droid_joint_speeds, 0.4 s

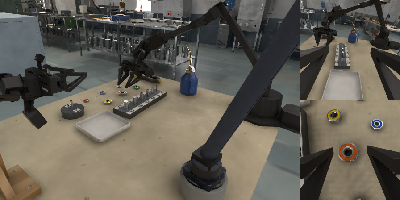R joints 16 39 76 47 63 86, 541 -192 43, -3 67 -74, 100 -2 -5, 53. L joints 31 11 120 111 61 51, 364 92 197, 6 -99 -9, -99 -7 9, 66. Camera -163 322 383, 65 -63 -43, -69 -73 2

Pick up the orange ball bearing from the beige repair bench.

[0.01, 0.01, -0.01, -0.01, -0.03, 0.00, 0.19, 0.00, 0.00, 0.00, 0.00, 0.00, 0.00, 0.00]
